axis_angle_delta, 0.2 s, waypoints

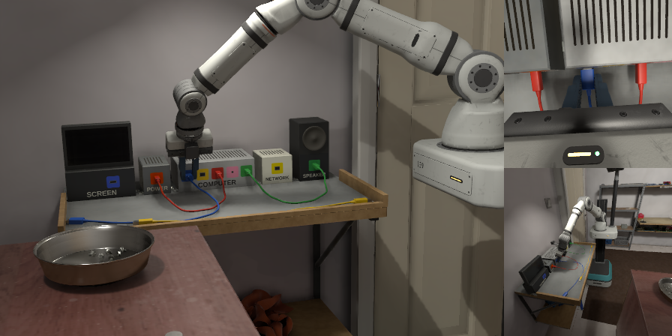R 680 -318 52, 0 -39 -92, -100 -1 1, 18. Base. Camera 921 1328 442, -23 -95 -22, -97 25 -3

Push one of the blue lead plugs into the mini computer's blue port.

position: -0.1 -1.6 -0.1; rotation: -0.99 -0.15 -0.05 1.8; gripper: 0.0
base: 0.0 0.0 0.0
